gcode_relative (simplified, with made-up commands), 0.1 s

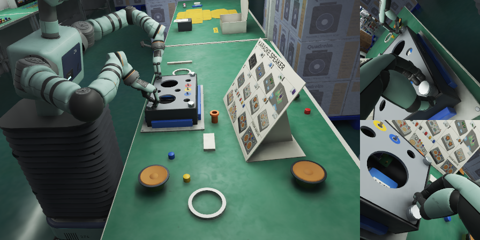R 462 -134 95, 1 1 -100, 98 -22 1, 0, tips 24 53 92, 16 48 103, 4 49 104. L 457 143 97, 0 0 -100, -10 100 0, 33, tips 13 -16 104, 17 -62 105, 3 -62 105. Base. Camera 671 -1043 612, -10 83 -54, 99 5 -9

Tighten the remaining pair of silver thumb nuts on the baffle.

T1 G91 G1 X0.0 Y0.0 Z0.0 A0.0 B0.0 C0.0 S0.3
T2 G91 G1 X0.0 Y0.0 Z0.0 A0.0 B0.0 C0.0 S33.4
